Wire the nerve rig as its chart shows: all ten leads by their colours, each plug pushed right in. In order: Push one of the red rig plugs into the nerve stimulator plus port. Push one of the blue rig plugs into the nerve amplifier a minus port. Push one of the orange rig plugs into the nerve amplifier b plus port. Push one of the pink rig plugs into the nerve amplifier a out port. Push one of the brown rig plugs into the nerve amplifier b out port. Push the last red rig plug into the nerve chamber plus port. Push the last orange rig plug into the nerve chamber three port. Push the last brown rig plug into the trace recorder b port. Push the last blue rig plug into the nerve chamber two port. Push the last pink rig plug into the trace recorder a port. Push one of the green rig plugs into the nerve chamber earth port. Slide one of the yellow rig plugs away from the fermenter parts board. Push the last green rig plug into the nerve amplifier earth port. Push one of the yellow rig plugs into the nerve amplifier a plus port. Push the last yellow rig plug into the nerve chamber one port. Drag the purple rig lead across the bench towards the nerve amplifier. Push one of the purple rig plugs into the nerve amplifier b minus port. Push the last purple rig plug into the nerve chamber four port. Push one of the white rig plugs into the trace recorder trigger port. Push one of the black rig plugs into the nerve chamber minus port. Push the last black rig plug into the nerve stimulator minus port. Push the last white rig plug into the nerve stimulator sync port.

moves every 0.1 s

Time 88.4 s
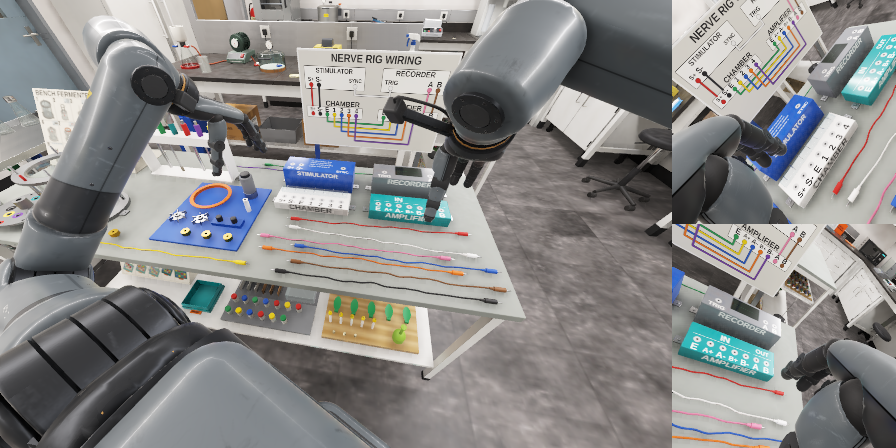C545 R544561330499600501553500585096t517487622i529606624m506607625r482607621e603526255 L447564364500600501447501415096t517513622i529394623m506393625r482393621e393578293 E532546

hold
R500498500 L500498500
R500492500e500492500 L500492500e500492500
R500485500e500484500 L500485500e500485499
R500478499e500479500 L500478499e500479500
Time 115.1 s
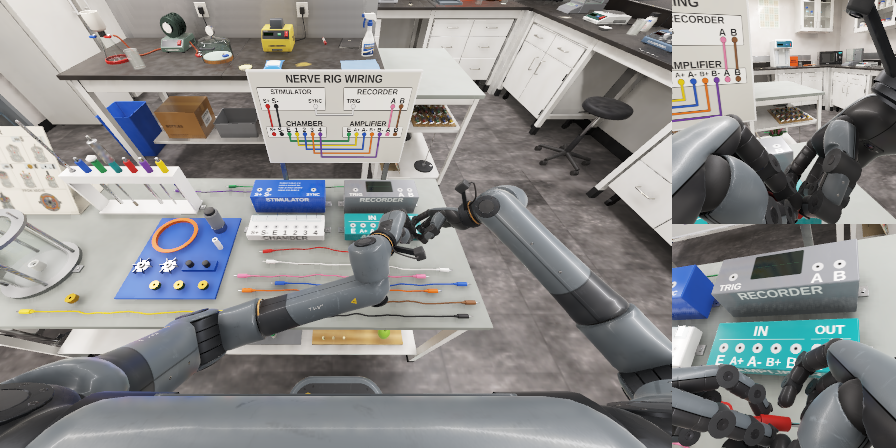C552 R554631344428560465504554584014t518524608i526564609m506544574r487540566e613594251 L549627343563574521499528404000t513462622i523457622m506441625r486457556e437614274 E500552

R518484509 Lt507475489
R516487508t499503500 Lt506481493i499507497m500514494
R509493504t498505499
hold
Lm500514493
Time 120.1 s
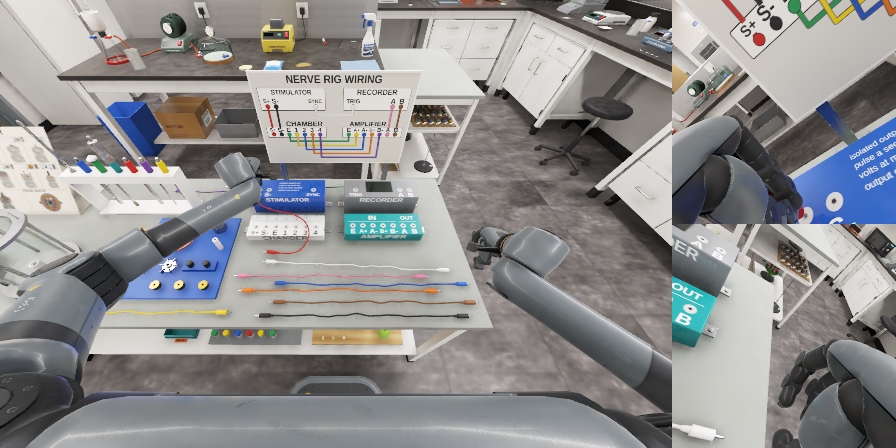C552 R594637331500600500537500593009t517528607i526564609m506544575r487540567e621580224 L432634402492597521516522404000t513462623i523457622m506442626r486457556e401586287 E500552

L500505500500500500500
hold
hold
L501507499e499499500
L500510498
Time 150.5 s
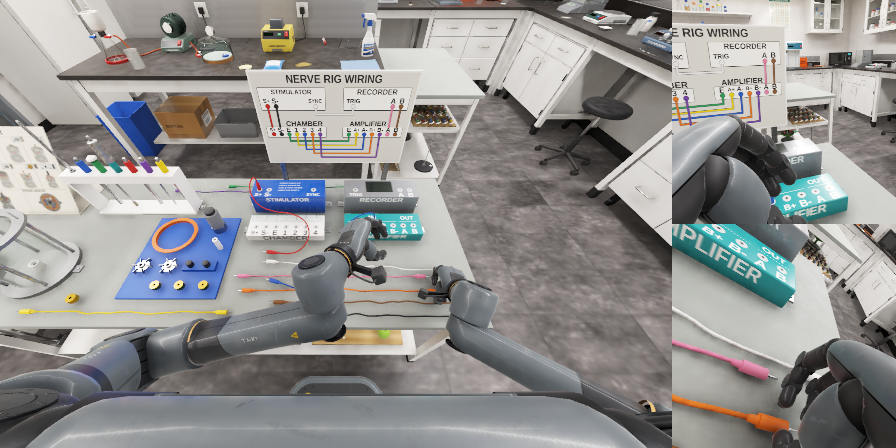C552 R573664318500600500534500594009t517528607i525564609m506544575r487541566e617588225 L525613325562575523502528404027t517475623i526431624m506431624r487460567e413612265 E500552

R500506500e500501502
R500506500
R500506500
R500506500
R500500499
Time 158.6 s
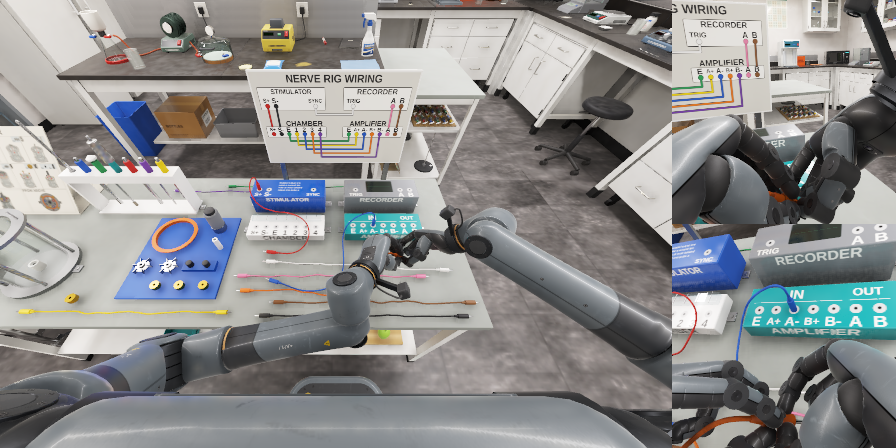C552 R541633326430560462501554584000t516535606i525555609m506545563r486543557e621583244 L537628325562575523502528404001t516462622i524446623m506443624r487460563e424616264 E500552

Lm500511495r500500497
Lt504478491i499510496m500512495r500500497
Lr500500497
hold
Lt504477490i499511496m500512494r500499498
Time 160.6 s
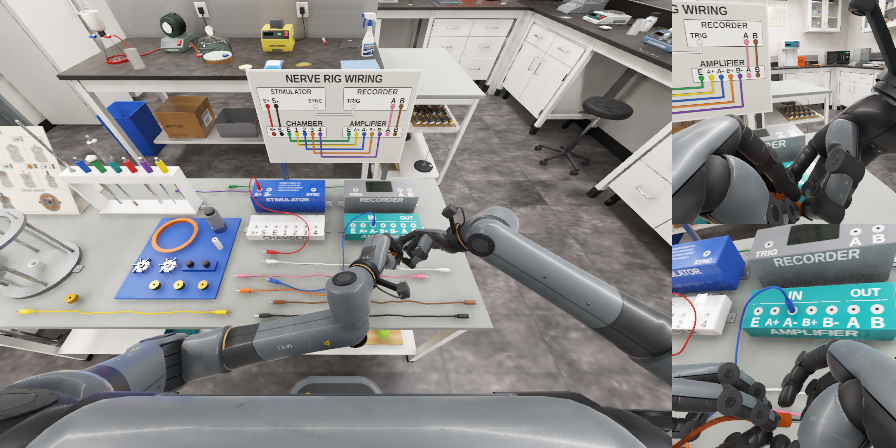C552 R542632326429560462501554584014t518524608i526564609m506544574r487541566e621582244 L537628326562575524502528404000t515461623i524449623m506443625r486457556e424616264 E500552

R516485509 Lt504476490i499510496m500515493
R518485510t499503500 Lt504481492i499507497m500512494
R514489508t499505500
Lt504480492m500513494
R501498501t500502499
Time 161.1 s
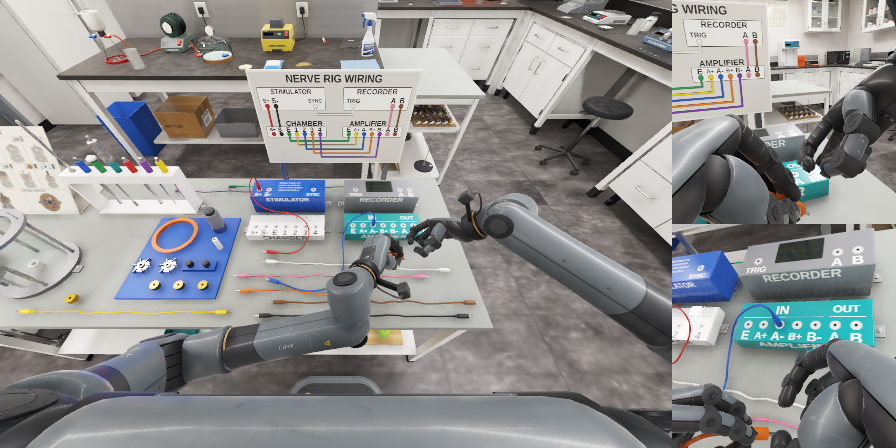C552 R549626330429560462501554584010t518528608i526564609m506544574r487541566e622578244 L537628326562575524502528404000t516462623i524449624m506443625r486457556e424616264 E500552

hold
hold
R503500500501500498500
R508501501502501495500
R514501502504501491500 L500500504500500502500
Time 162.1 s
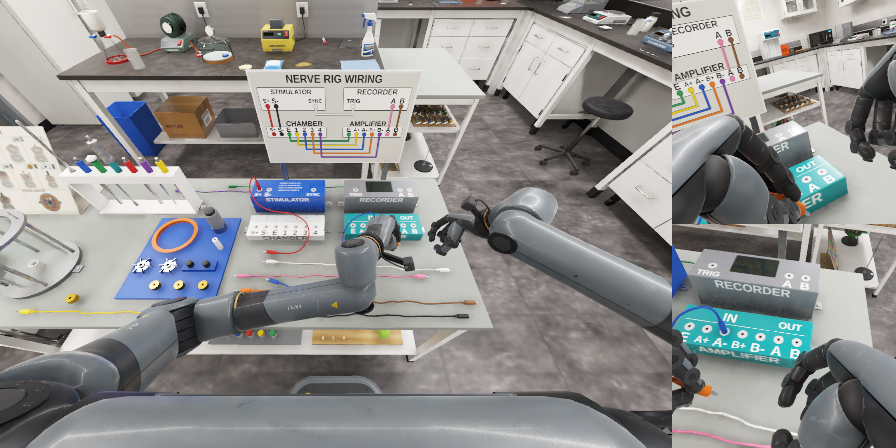C552 R565628333453585477521536591009t518528607i526564609m506544574r487541566e626569241 L538628339545587519487528405000t516462623i524449624m506443625r486457556e427610278 E500552

R523501503507501484500 L503499533501507517500e512475537
R523501503507501484500 L503499533501507517500
R523502503508502484500 L502499533501507517500
R524503503508502484500 L502499533501507517500
R523502503507502484500 L503499533501507517500t504479492i499508497
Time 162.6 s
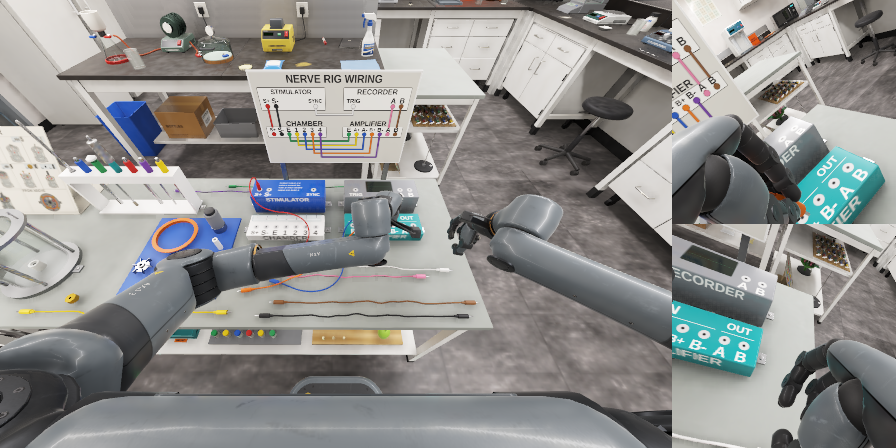C552 R579629335481598491531515594009t518528607i526564609m506544574r487541566e627565238 L538628357518597516466521408000t516462623i524449624m506443625r486457556e435597295 E500552

R523502504507502484500e501496498 L503500534501507517500t504476490i499510496m500515493
R520502504507501486500 L503510531501506515500t504479491i499509496m500513494
R515502502505501489500 L502524525501505513500t504476490i499510496m500515493
R509501501503501493500 L501531516501504508500t505473488i499511495m500516492e516495503
L500529506500502503500t505472487i499512494m500517491
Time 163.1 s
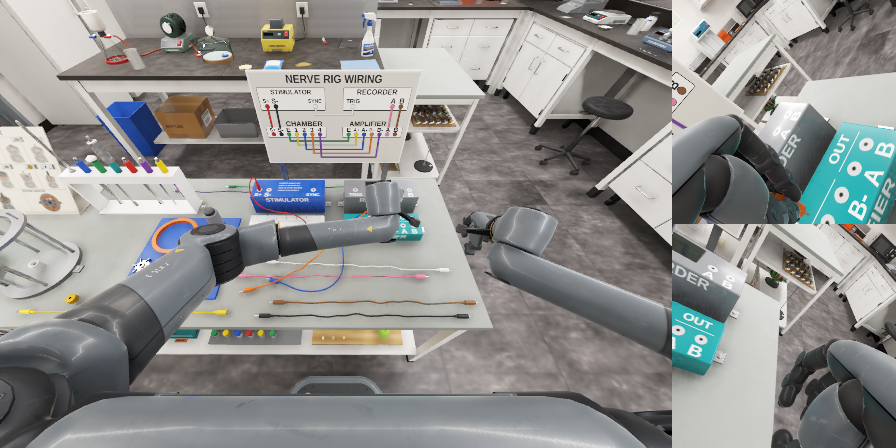C552 R587630337500600500535500594009t518528607i526564609m506544574r487541566e627565237 L539636370497599516454513412000t516461623i524449624m506443625r486457556e446588302 E500552

R500500500 L500520501
L499509499t504476489i499510495m500515492
L500502499t504480492i499507497m500513494
hold
hold
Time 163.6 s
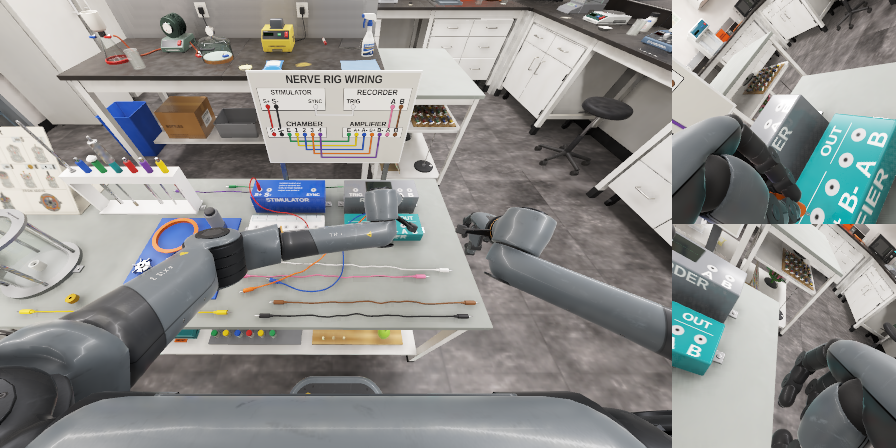C552 R587630337500600500535500594009t518528607i526564609m506544574r487541566e627565238 L539642370497599516454513412000t516461623i524449624m506442625r486457556e448589302 E500552

hold
L500501499
L501503498
L502504498
L501505500
L500506501
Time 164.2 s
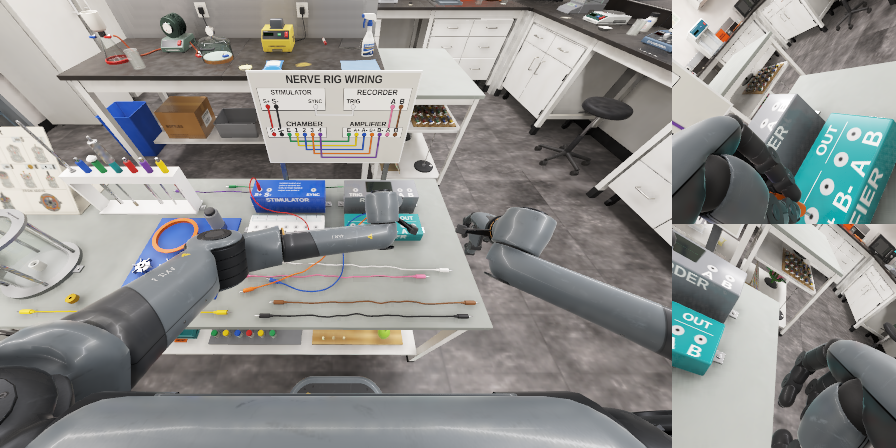C552 R587630337500600500535500594009t518528607i526564609m506544574r487541566e627565238 L540644370497599516454513412000t516461623i524449624m506442625r486457556e448590301 E500552

L500505501
L499505500
L499505500
L499505500
L500504499t504477490i499509496m500515493
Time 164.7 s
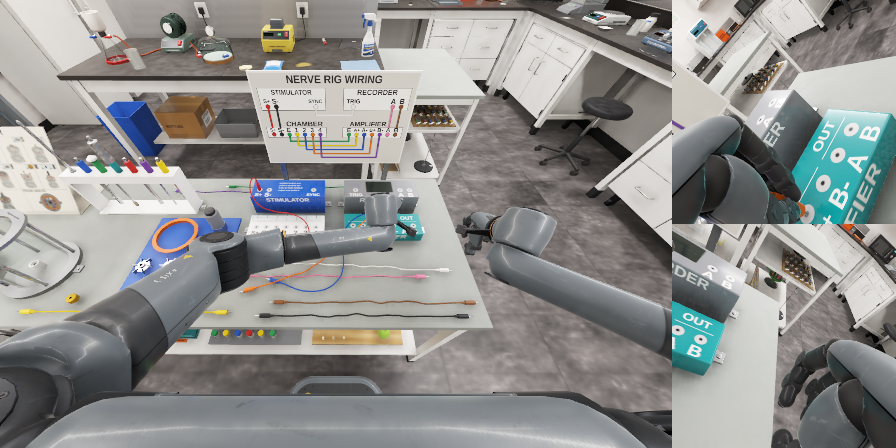C552 R588630337500600500535500594009t518528607i526564609m506544574r487541566e627565238 L540646370497599516454513412000t516461623i524449624m506442625r486457556e449591301 E500552

Lt504475489i499511495m500516492
L500503500500500500500t505472487i499512494m500517491
hold
hold
L499505499
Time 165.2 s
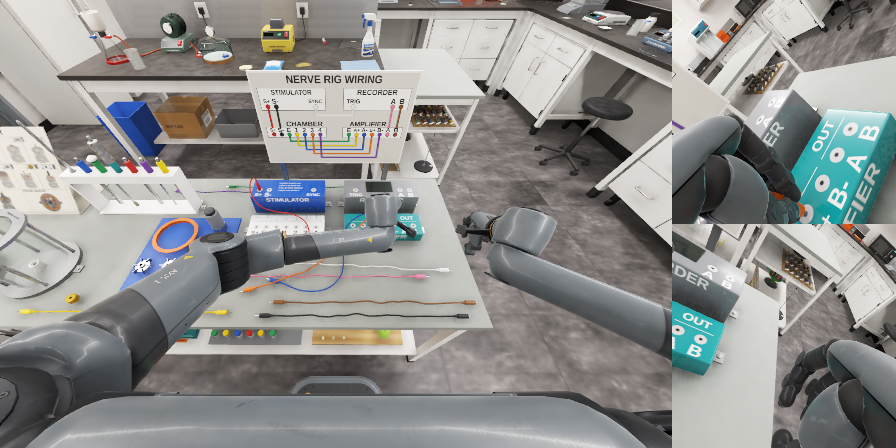C552 R587630337500600500535500594009t518528607i526564609m506544574r487541566e627565238 L540646370497599517454514412000t515461623i524450623m506443625r486457556e449591301 E500552

L498507499
L498509499
L498510499
L497511499
L497513499
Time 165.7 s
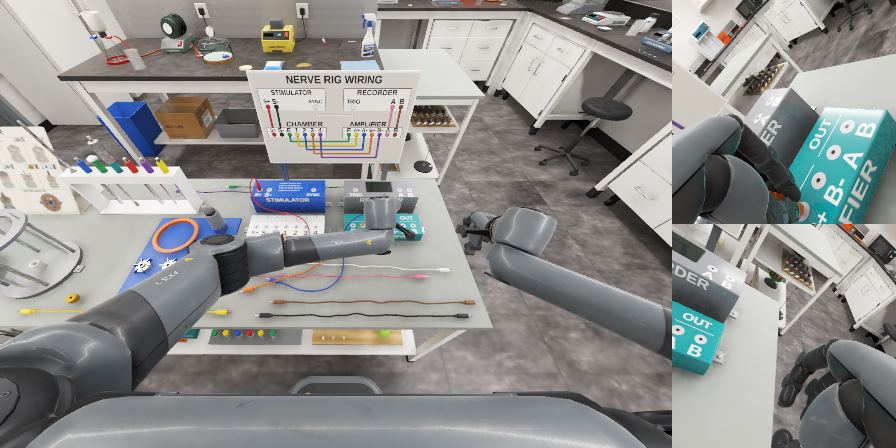C552 R588630337500600500535500594009t518528607i526564609m506544574r487541566e627565238 L540647370498598518454515413000t515461623i524450623m506442625r486457556e449592300 E500552

L496515499
L496516500
L498514501
L500511500
hold
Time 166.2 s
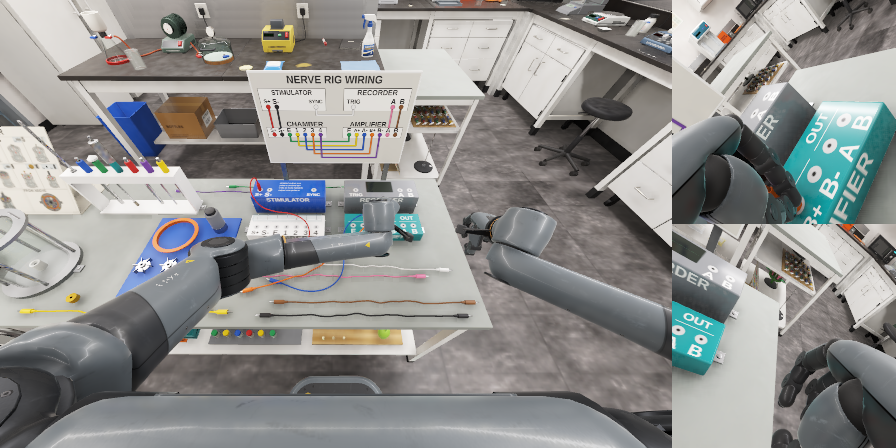C552 R588630337500600500535500594009t518528607i526564609m506544574r487541566e627565238 L539650370498598518454514413000t514458622i523455621m506440626r486457556e449593300 E500552

hold
hold
hold
L499504500t506479491i500504498m500517492r500500501
L499499500t505494497i501493502m500507496r500502504
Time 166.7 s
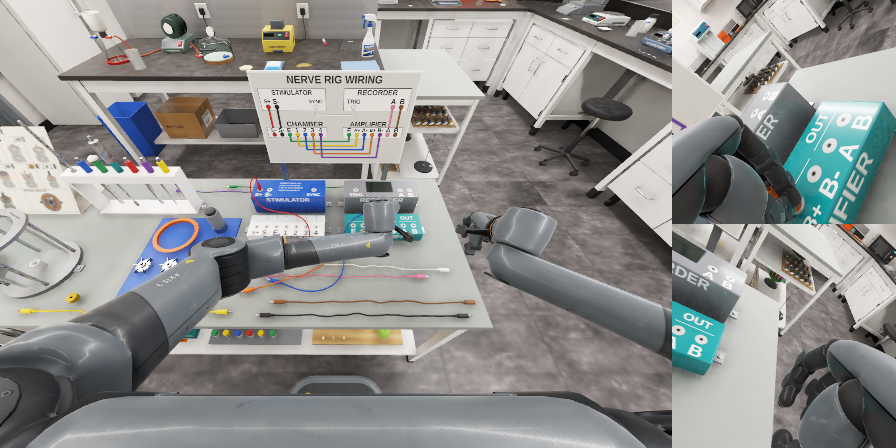C552 R588630337500600500535500594009t518528607i526564609m506544574r487541566e627565238 L539650370498598518454515413000t513458622i523454621m506440626r486457556e449593300 E500552

R500501501 L500498501t504511501i502482503m500496498r500500506
R499501500 L500496501t503517502i502478504m500492499r500502508
R496503498 L500488500i502476504m500493499r500501507e497494505
R492507497 L498478499501499499500t501509501i502482502m500495499e492492507
R486512495 L495467492501498496500i500495500m500499500
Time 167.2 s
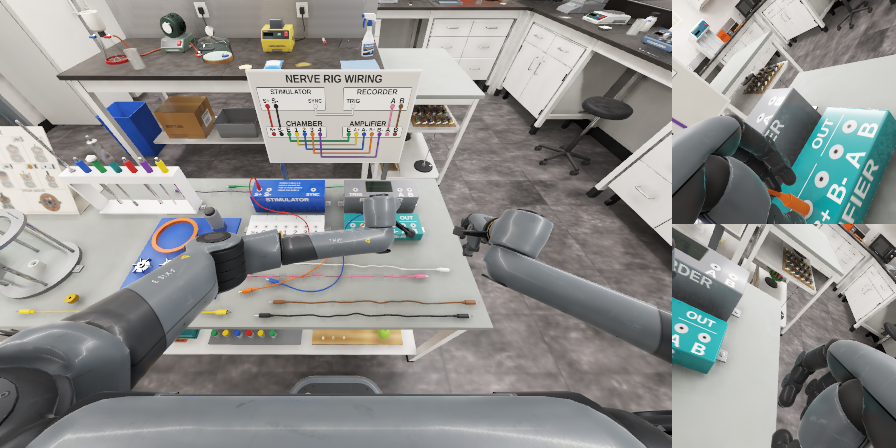C552 R586631337500600500535500594009t518528607i526564609m506544574r487541566e626567238 L539646370497599517454514412025t516473623i525432625m506431625r487459566e447591301 E500552

R482515494 L491461484500496491500i500501500
R480516492 L487467476499494487500i500504500
R480516492 L484476471499493484500
R481517493 L484481469499493483500
R481518493 L484483468498493483500
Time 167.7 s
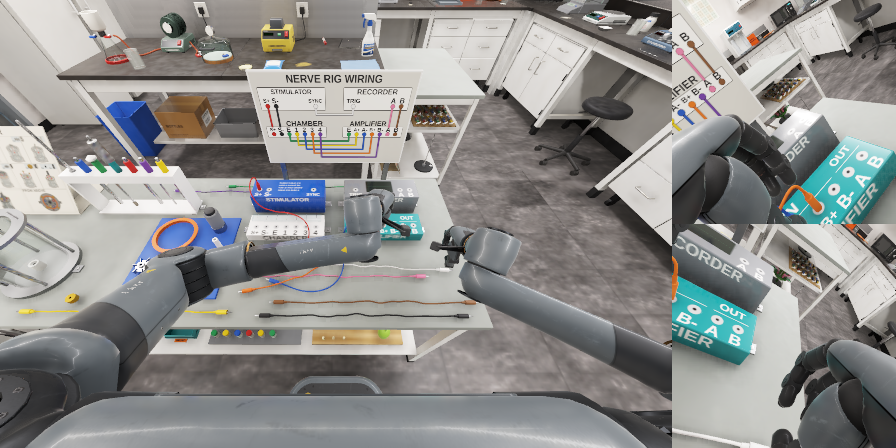C552 R576640333500600500535500594009t518528607i526564609m506544574r487541566e623578239 L533628357520596518468524408027t517475623i526431625m506431625r487459567e430597295 E500552

R482519493 L484484468498493483500e471517474
R483519493 L484485468498493483500
R485521494 L484485468498493483500
R489523495 L485484468499492483500
R493525497 L485484468499492483500
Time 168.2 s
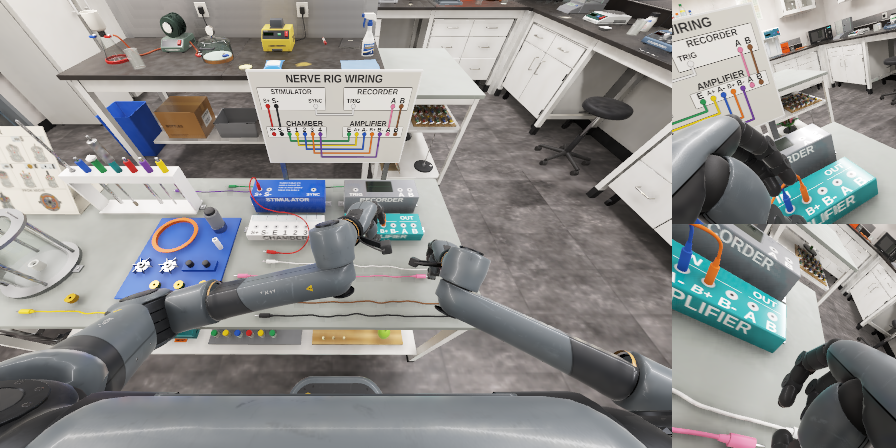C552 R567651330501600500535500594009t518528607i526564609m506544574r487541566e618588239 L525619340546586520489528405027t517475623i525431625m506431625r487459567e417606278 E500552

R497526498e494509500 L485485469499493483500e482513462
R499521499 L488488475499495486500
R500515500 L492492482499496490500
R500508501 L496496491
R500503500
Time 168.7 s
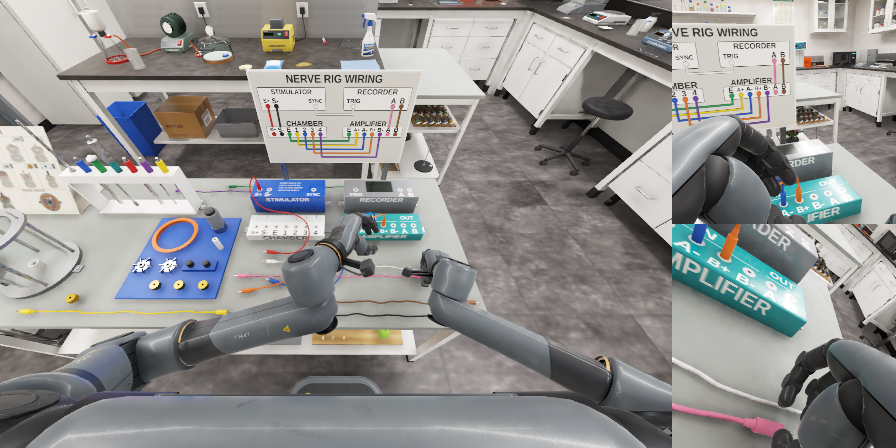C552 R567661329501600500535500594009t518528607i526564609m506544574r487541566e616592239 L520613328562575524504528404027t517475623i525431625m506431625r487459567e411611263 E500552

hold
hold
R500500500500499500500 L500500499
R501502500
R502504500500498500500
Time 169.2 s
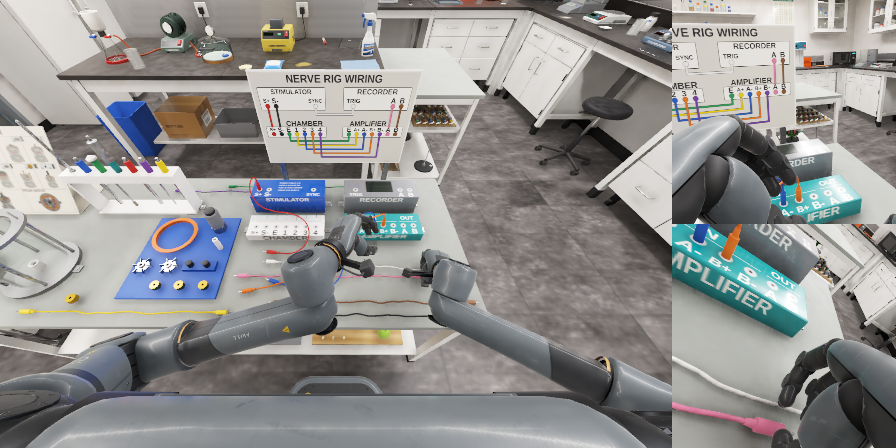C552 R567661329500600500534500594009t518528607i526564609m506544574r487541566e616592239 L520613328562575524504528404027t517475623i525431625m506431625r487459567e410611263 E500552

R501505500500497500500
R501506501
R500506501500499500500
R499505500 L500500500500500499500
R500505500
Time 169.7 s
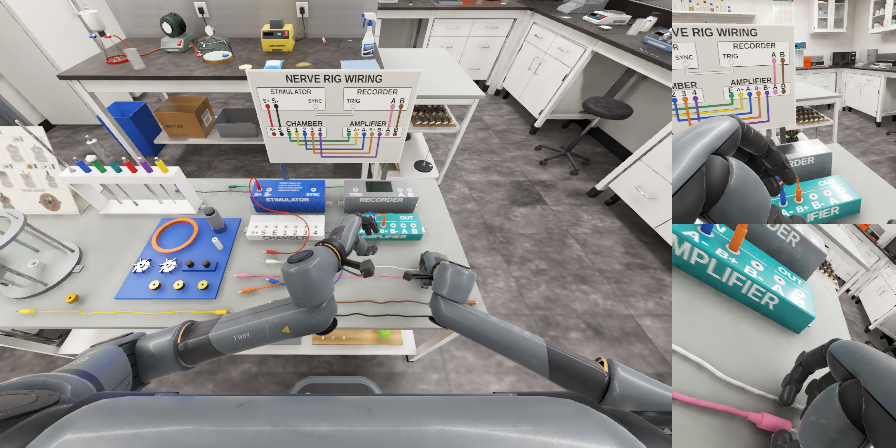C552 R567665330500600500531500595009t518528607i526564609m506544574r487541566e616592239 L520613328562575524504528404027t517475623i525431625m506431625r487459567e410611263 E500552

R501506500
R500500500
R500499499
hold
hold
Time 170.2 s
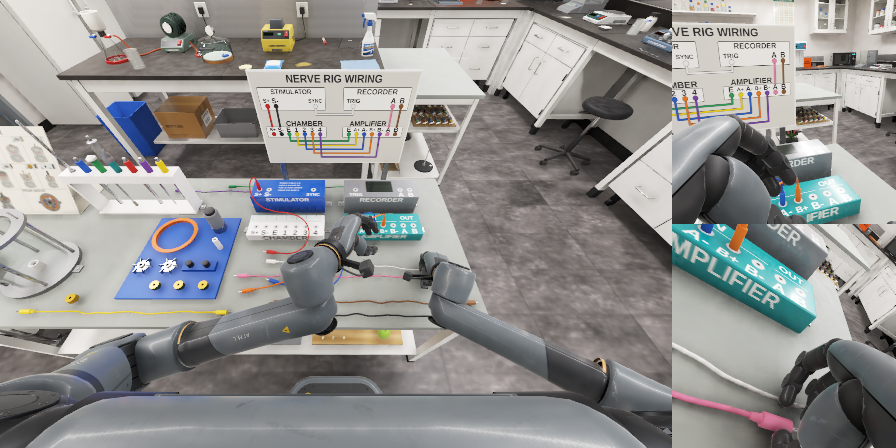C552 R567665330500600500531500595009t518528607i526564609m506544574r487541566e615593238 L520613328562575524504528404027t517475623i525431625m506431625r487459567e410611263 E500552

hold
hold
hold
hold
hold
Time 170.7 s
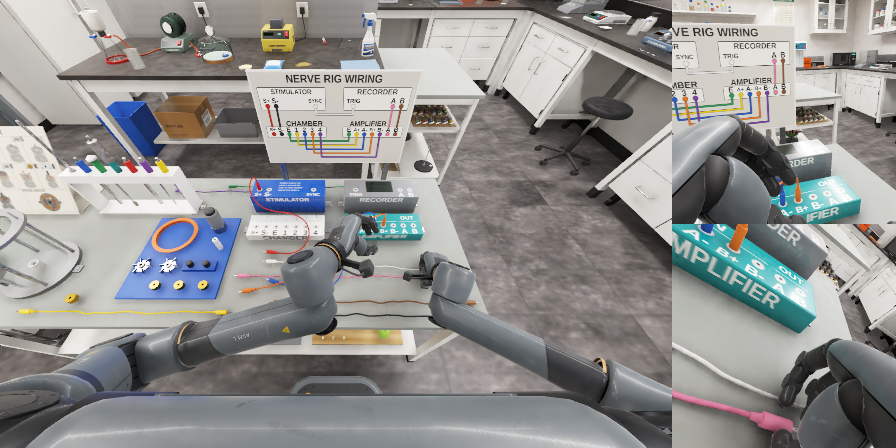C552 R567665330500600500531500595009t518528607i526564609m506544574r487541566e615593238 L520613328562574524504528404027t517475623i525431625m506431625r487459567e410611263 E500552

Rt500503500i500496500
Rt500504500i500495500
Ri500495500
Ri500495500
Rt500502500i500495500
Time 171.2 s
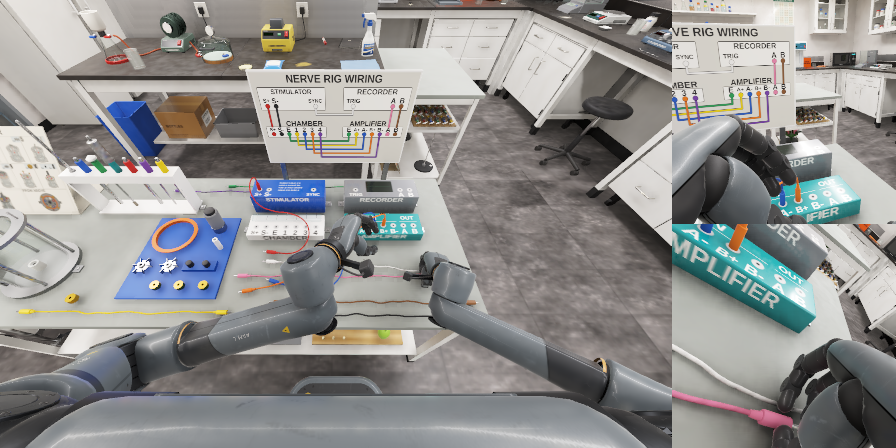C552 R567665330501600500532500595003t518532607i525559609m506544574r487541566e615593238 L520613328562575524504528404027t517475623i525431625m506431625r487459567e410611263 E500552

Rt499502500i499495500
Rt499503500i499495500
Rt500500499i500498499
R500501499t501504498i500496497m500500499r500500499
Rt501506497i499494496m500500497r500500497
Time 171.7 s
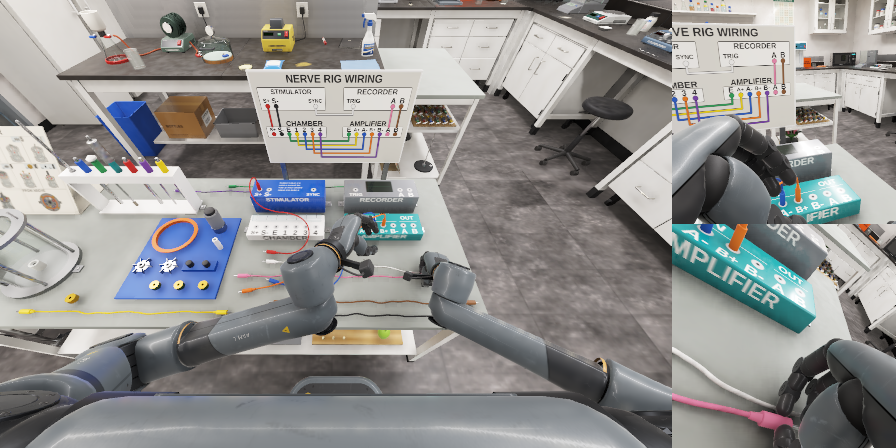C552 R567665330500600500532500595000t517533607i525555609m506544574r487541566e615593238 L520613328562574524504528404027t517475623i525431625m506431625r487459567e410611263 E500552

hold
R500501500m500500497r500500497
Rt501506498m500500497r500500497
Rm500500497
Rm500500497r500500497
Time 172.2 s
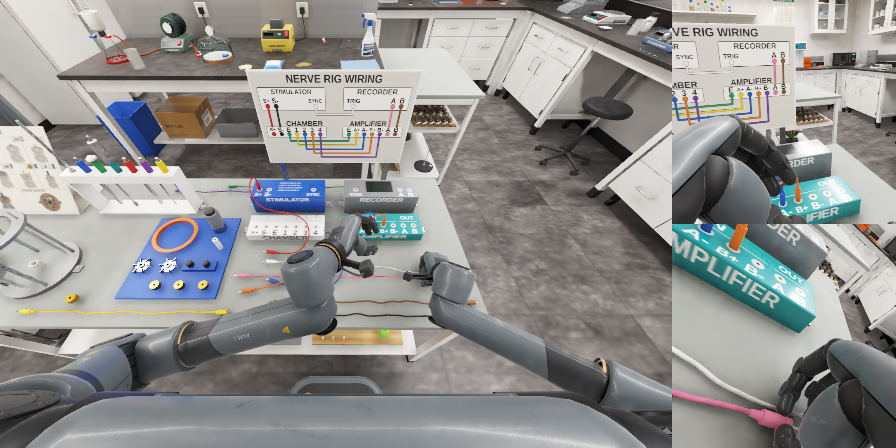C552 R567665330500600500532500595000t517533607i525555609m506544569r487541561e615593238 L520613328562574524504528404027t517475623i525431625m506431625r487459567e410611263 E500552

hold
Rm500500497r500501497
hold
hold
R500491500t501507497i499493496m500501498r500501499
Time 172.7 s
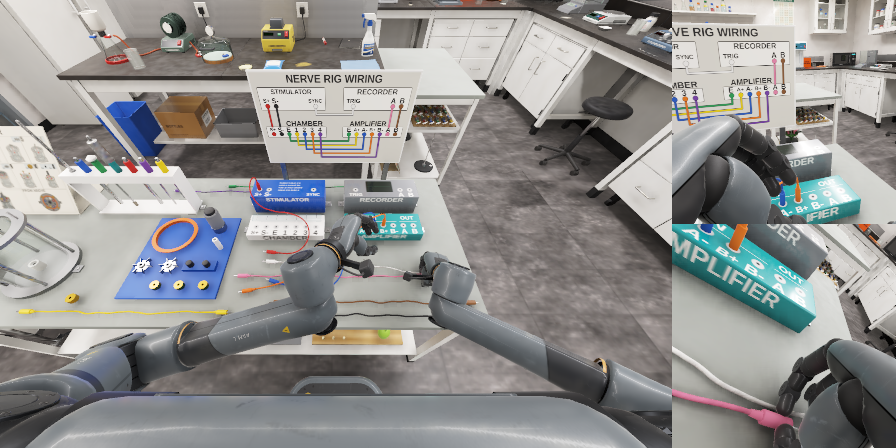C552 R567665330500600500532500595000t517533607i525555609m506544566r487542558e615593238 L520613328562574524504528404027t517475623i525431625m506431625r487459567e410611263 E500552

R499479500500500501500t501510496i499490495
R496467500498500504500i499490494r500501499
R491462500496499508500t502511496
R486468501494499512500
R483477501492499515500e507486508
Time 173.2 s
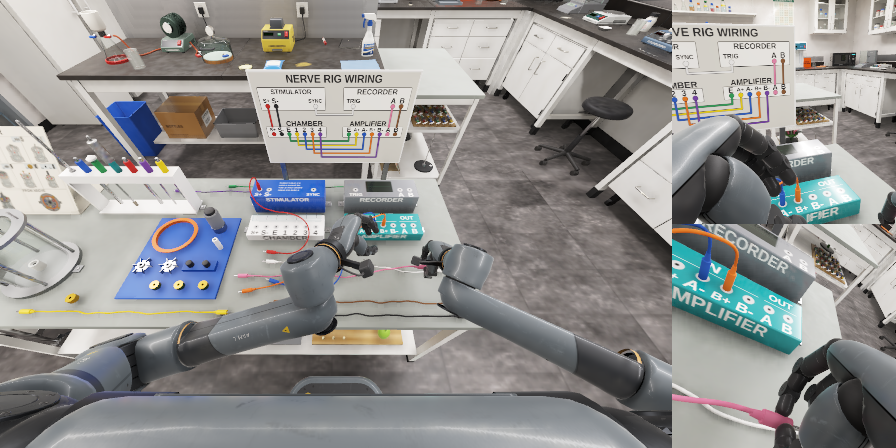C552 R563650329489599495530508595000t517534608i525555609m506545564r486543557e620586239 L520613328562574524504528404027t517475623i525431625m506431625r487459567e410611263 E500552

R482483501492498516500e505488509
R481486501492498516500e503492507
R482488500492499515500e502495507
R482489501492499515500
R482490501492499516500
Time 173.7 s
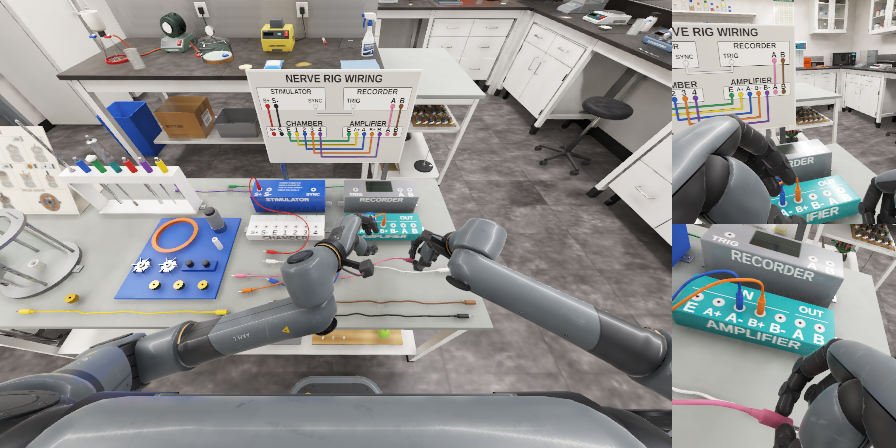C552 R552642329462590480522530593000t517534608i525555610m506545564r486543557e621582243 L520613328562575524504528404027t517475623i525431625m506431625r487459567e410611263 E500552

R482490501492499516500
R482490500493498516500
R481490500493498516500
R481490500492499515500 L503503503
R482490501492499515500 L507508505
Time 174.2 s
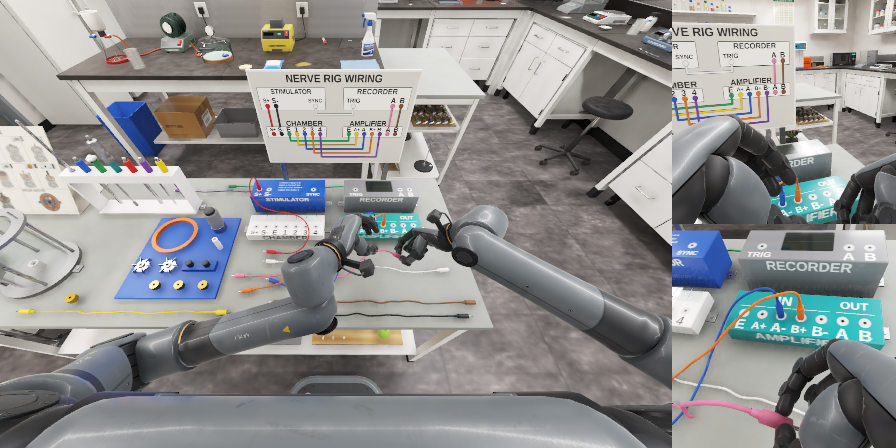C552 R541636329438572467508547588000t517534608i525555610m506545564r486543557e620583247 L520613329562575524504528404027t517475623i525431625m506431625r487459567e411611263 E500552

R486493500494499513500 L512513502
R490495500496499509500 L516517497
R494496500498500505500 L515517496
R498498500 L511512498
R500500500499500500500 L506507499
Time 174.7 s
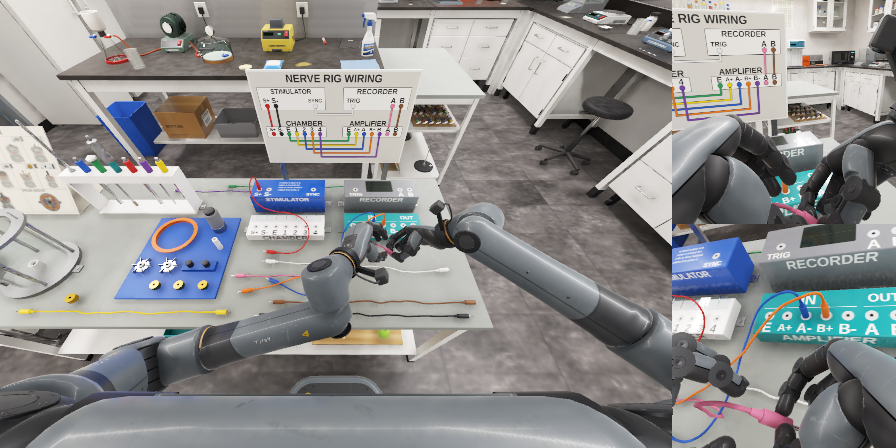C552 R536632329429559462499554584000t517534608i525555610m506545564r486543557e619585248 L527621329562575524504528404027t517475623i525431625m506431625r487459567e417615262 E500552

hold
hold
hold
L503508502495504500500e497494509
L507515504491508500500
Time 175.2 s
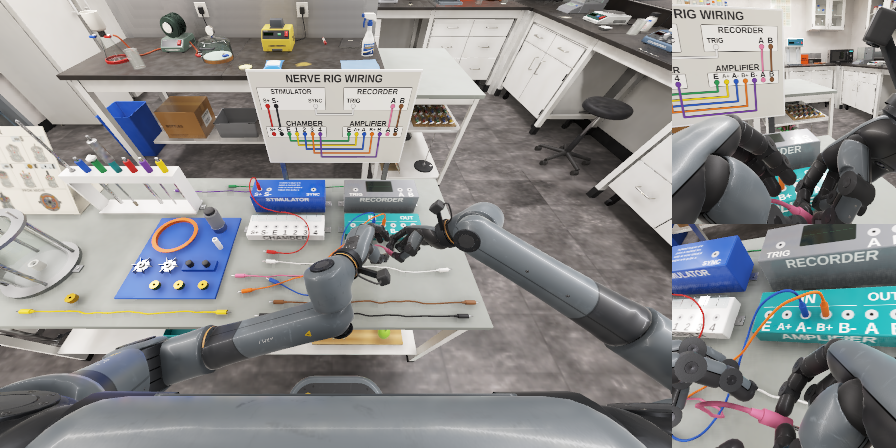C552 R536633329429559461499554584000t517534608i525555610m506545564r486543557e619585249 L528623329563575520502525403027t517475623i525431625m506431625r487459567e417614263 E500552

L509515503494506500500
L509511500
L507505498
Lr500501500
L500500500
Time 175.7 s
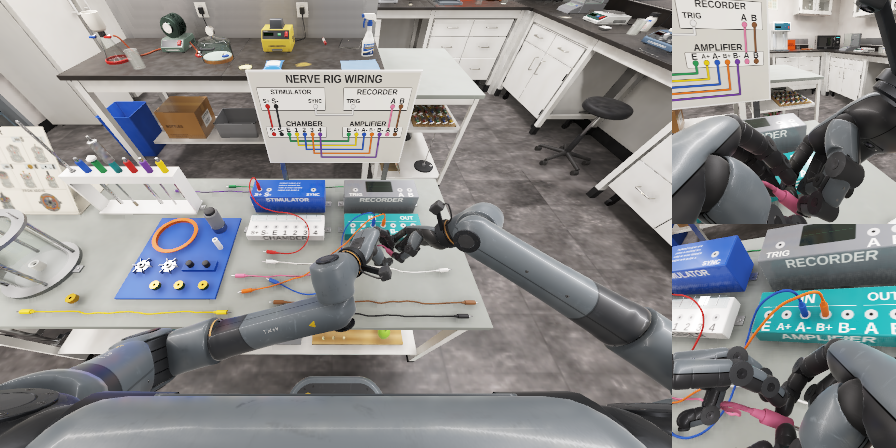C552 R536633329429559461499554584000t517534608i525555610m506545564r486543557e619585248 L532628329564576513497520402027t517475623i525431625m506431625r487459567e418614265 E500552

hold
hold
hold
Lt500496500i499505500m500505500
hold
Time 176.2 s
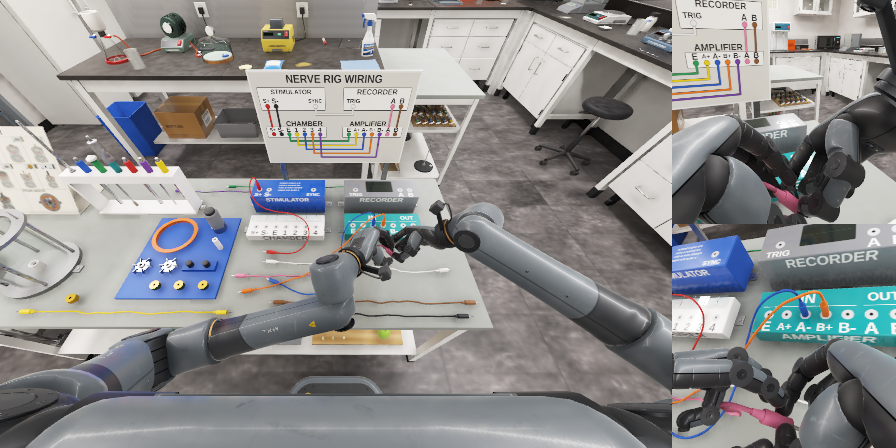C552 R536633329429559461499554584000t517534608i525555610m506545564r486543557e619585248 L532628329564576513497520402023t517473623i525434625m506434625r487460567e418614265 E500552

Lt500496500i499506500m500505500
Lt500496500i499506500m500505500
Lt500496500i499506500m500505500
Lt500496500i499506500m500506500
Lt500496500i499506499m500506499
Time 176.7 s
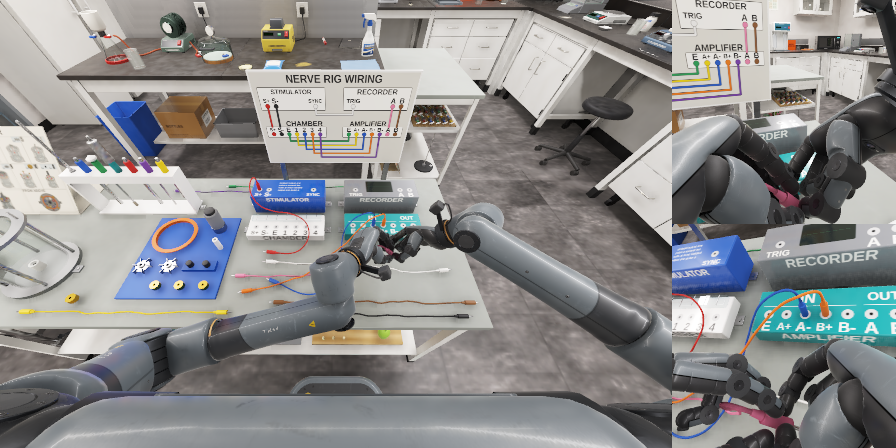C552 R536633329429559461499554584000t516534608i525555610m506545564r486543557e619585248 L532628329564576513497520402009t517467623i524442625m506442625r487460567e418614265 E500552

Lt500496500i500501499m500506499
Lt500496500m500505500
Lt500499500i500502500m500501500
Lt501490497i499508498m500504497r500499499
Lt502479491i499514495m500510494r500500497
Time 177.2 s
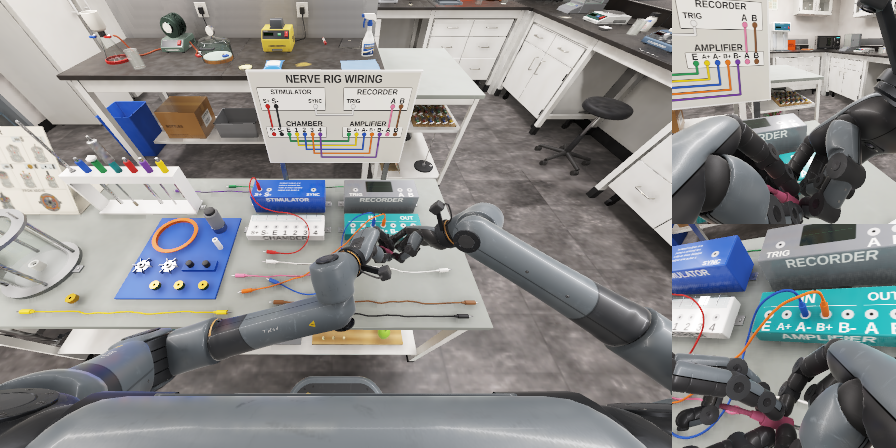C552 R536633329429559461499554584000t516534608i525555610m506545564r486543557e619585248 L532628329564576513497520402004t517464624i524443625m506445625r487460567e418614265 E500552

Lt503475489i499516494m500512493
Lt502481493i499513496m500510496r500500497
Lm500509496r500500497
Lr500500497
Lt503480492i499513495m500510495r500500497
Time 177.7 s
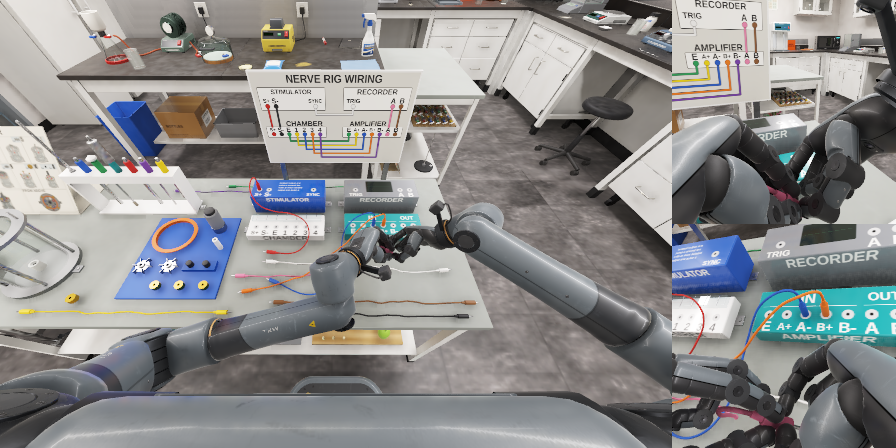C552 R536633329429559461499554584000t516534608i525555610m506545564r486543557e619585248 L532628329564576513497520402001t517463623i524444625m506446624r487460562e419614265 E500552

hold
Lr500499497
hold
Rt502506498i500494497
Rt500501500i500499500 Lr500499499
Rt500499500i500501500
Rt500498500i500502500
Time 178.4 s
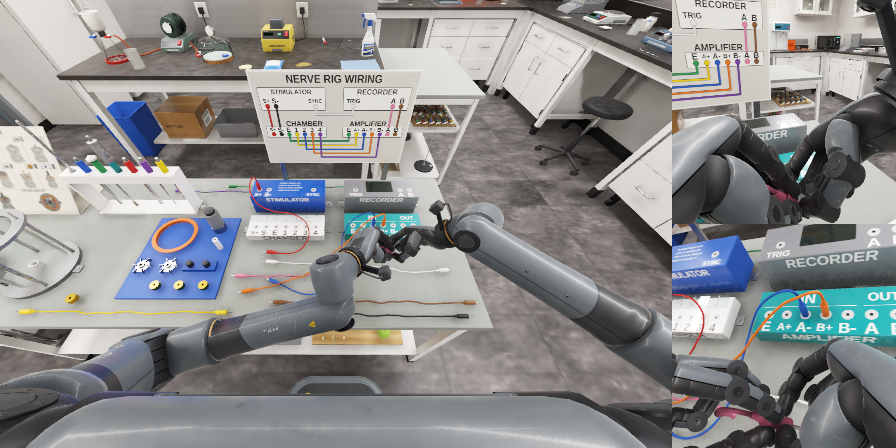C552 R536633329429559461499554584000t516534608i525555610m506545564r486543557e619585248 L532628329564576513497520402001t517463623i524445625m506446624r487458557e418614265 E500552

Rt500497499i500502499 Lr500499499
Rt500497500i500503500
Rt501493500i501508499m500499504r500499503
Rt501495500m500499507r500498506
Rt501496501m500499507r500498507
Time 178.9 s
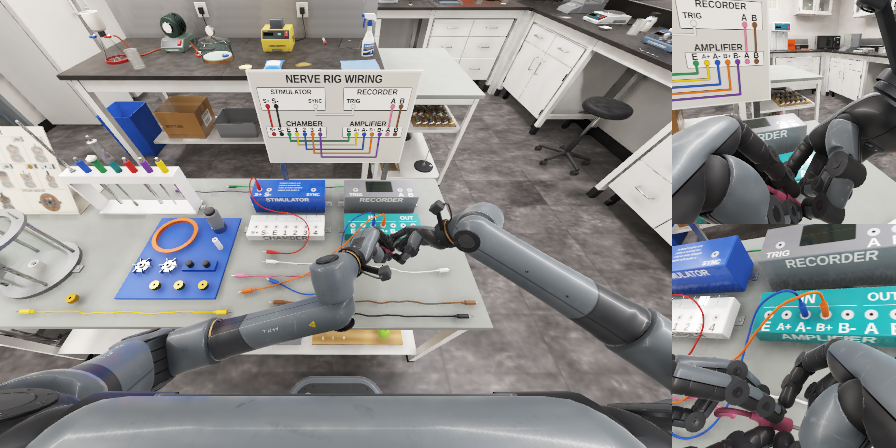C552 R536633329430559461499554584010t516527607i525564609m506543569r487541561e619585248 L532628329564576513497520402001t517463623i524445625m506446624r486457556e418614265 E500552

Rt501498500i500501500m500500506r500499505
Rt502498500m500500504r500500504
hold
R503496502t502498501r500500502
R510490506 Lt503478492i499514495m500510495
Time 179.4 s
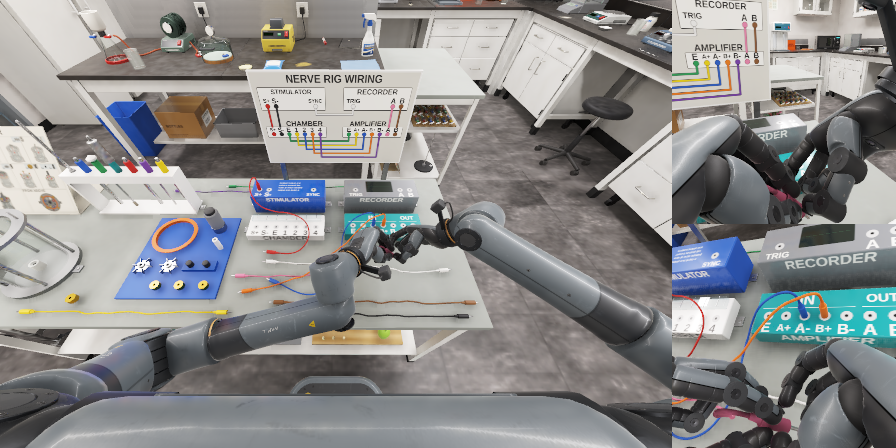C552 R537632329429559461499554584012t518526608i526564609m506543574r487541566e619585248 L532628329564576513497520402001t517463623i524445625m506446624r486457556e418614265 E500552

R516486509m500500501 Lt503479492i499513495
R519485510t499502500 Lt502480492
R515488508t499503500
R507494504
R502498501
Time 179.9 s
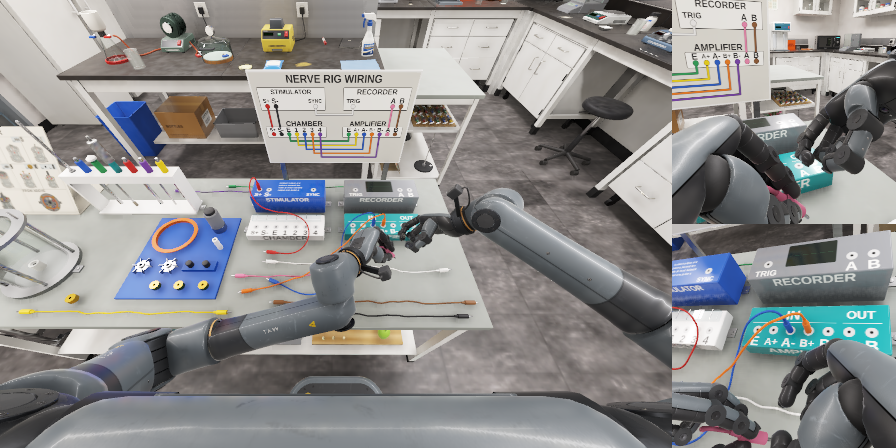C552 R544626333429559461499554584010t518527608i526564609m506543575r487540567e621581249 L532628329564576513497520402001t516463623i524445625m506446624r486457556e418614265 E500552

hold
hold
R507501499502501496500
R515503499504501493500 L501500501
R523504498505502489500 L504499506501502503500
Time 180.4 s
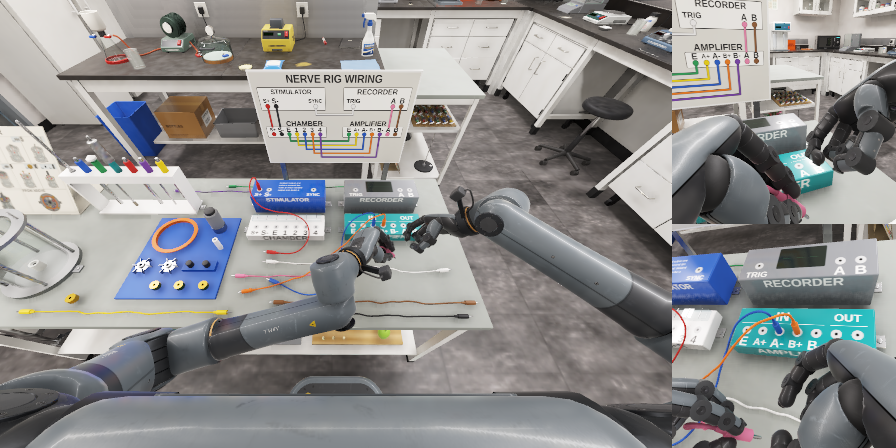C552 R548627333434566464504551586009t518528608i526564609m506543575r487540567e622579248 L532628329563576513496520402001t516463623i524445625m506446624r486457556e419614266 E500552

R529505497506503485500 L508499513502504507500
R532505497507503484500 L514500522503506511500
R532506497507503484500 L518500528504507514500e519481543
R532507497507503484500 L519499531504508516500
R532506497507503484500 L519498532504508516500t503479492i499512495
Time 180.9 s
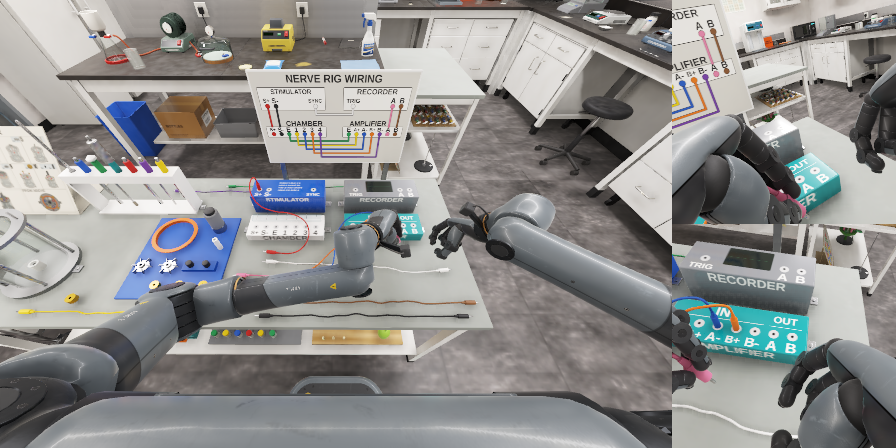C552 R565631332452585476521537590009t518528608i526564609m506543575r487540567e626569240 L539628341548587511481523404001t516463623i524445625m506446624r486457556e427606283 E500552

R531506497507503484500 L519498531504508516500t503478491i499513495
R531506497507503484500 L519499531505508516500t504475489i499514494m500511494
R531507497507503484500 L519499531505508516500t504472487i499516493m500512493
R531507497507503483500 L519499531505508516500t504471487m500513493
R531507497507503483500 L520500531504508516500e534469522
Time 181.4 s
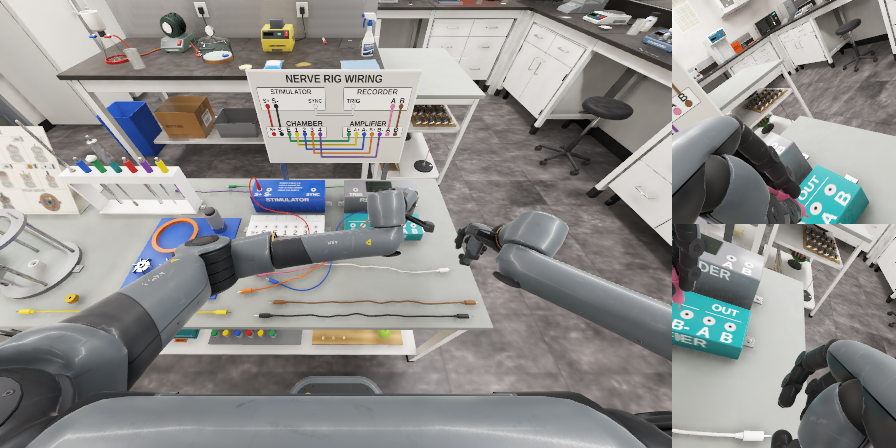C552 R583634331479597491535516592009t518528608i526564609m506543575r487540567e627564234 L549628358522597513460521411000t517463623i524445625m506446624r486457556e443592300 E500552

R530507497507503484500 L519503530504508515500
R525507497506502487500e500499491 L516515527504507513500
R518505497504501491500 L513528521504506510500
R509502499502501495500 L507531511
L502526503501501501500
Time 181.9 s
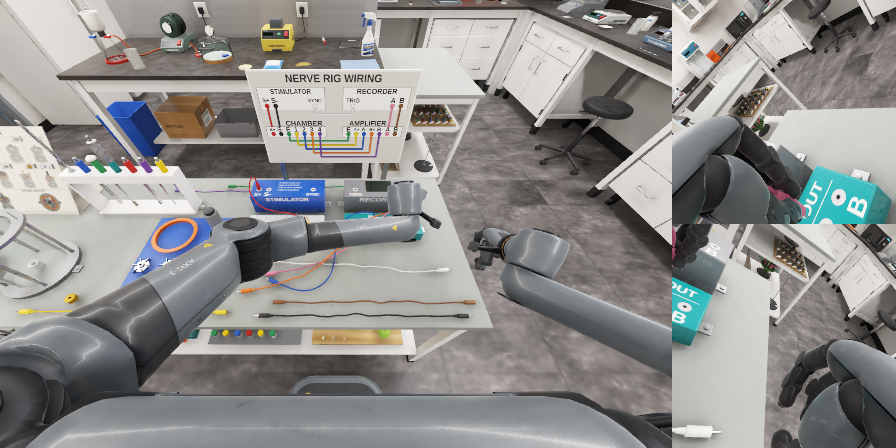C552 R595637330500600500540500592009t518528608i526564609m506543575r487540567e626563230 L556639371503598517447516417000t517462623i524445625m506446624r486457556e460584303 E500552

L499516500
Lt503478491i499513495m500510495
Lt503480492i499512495m500509496
hold
hold
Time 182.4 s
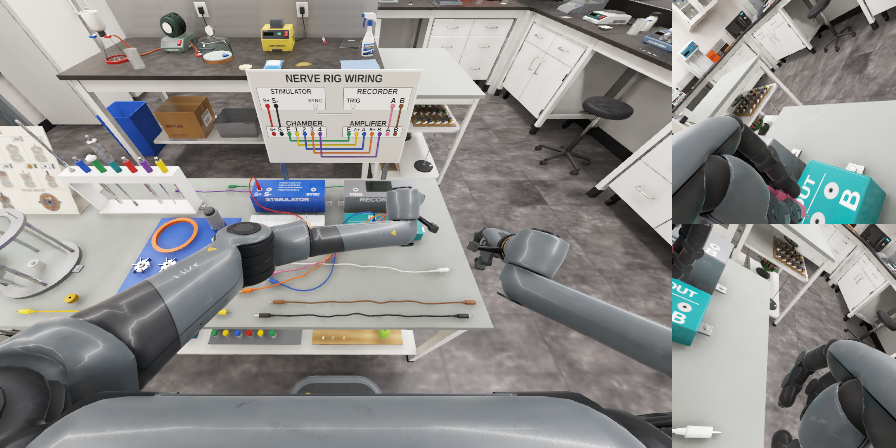C552 R595637330500600500540500592009t518528608i526564609m506543575r487540567e627564230 L556642371503598517446516417001t517463623i524445625m506446625r486457556e462586302 E500552

hold
L500502498
L500504497
L500505497
L500505499
